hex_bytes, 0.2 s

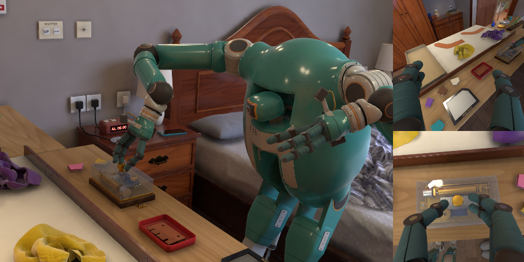R -181 537 1307, -42 86 -29, -59 -1 81, 37, tips 0 -27 145, 12 26 147, -12 27 147. L 195 323 932, -91 41 -8, -1 17 99, 126, tips 0 75 145, 12 -74 147, -12 -74 147. Base. Camera 630, 2 31 95, 100 -7 0

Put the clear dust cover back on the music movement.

8698087008218297E397280079080180086A80180085F7FC800800800800800800000800800800800800800800800800800800800
